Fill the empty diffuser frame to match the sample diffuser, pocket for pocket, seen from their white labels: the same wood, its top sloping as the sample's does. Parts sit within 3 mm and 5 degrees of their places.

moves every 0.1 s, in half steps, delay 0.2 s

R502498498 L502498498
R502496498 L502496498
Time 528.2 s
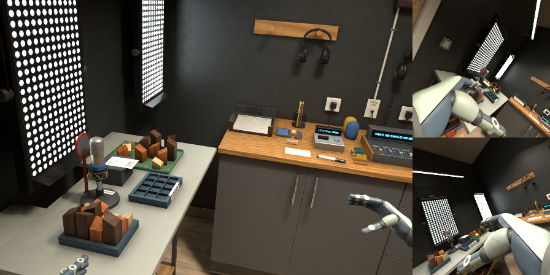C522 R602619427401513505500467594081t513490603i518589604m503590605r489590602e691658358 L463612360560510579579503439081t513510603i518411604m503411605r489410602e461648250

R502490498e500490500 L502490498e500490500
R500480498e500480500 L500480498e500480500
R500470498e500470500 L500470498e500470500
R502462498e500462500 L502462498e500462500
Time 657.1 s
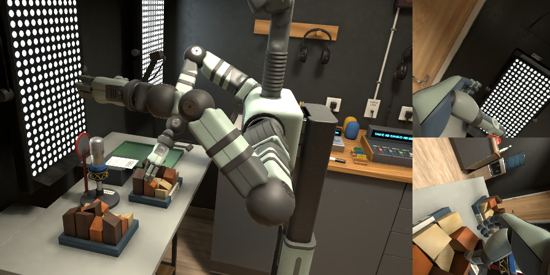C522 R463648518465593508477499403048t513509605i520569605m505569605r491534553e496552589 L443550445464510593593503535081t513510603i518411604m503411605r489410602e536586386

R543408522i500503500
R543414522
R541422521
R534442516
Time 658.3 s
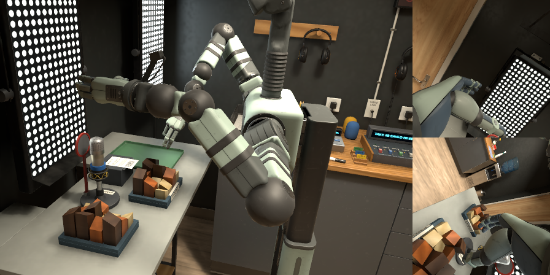C522 R476620525465593508477499403058t512504605i520574605m505574605r491534555e519534600 L444550445464510593593503536081t513510603i518411604m503411605r489410602e536586386

hold
hold
hold
hold
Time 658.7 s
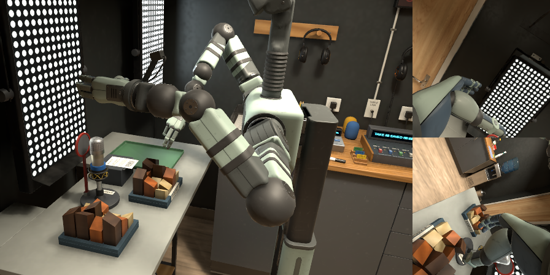C522 R476620525465593508477499403058t512504605i520574605m505574605r491534555e519534600 L444550445464510593593503536081t513510603i518411604m503411605r489410602e536586386

hold
hold
hold
hold
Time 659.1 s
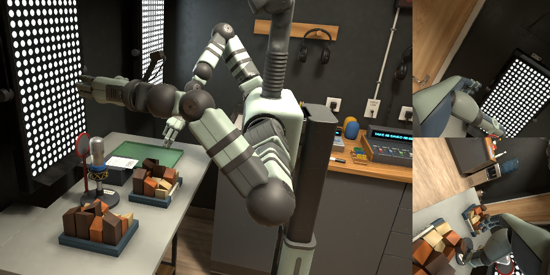C522 R476620525465593508477499403058t512504605i520574605m505574605r491534555e519534600 L444550445464510593593503536081t513510603i518411604m503411605r489410602e536586386

done
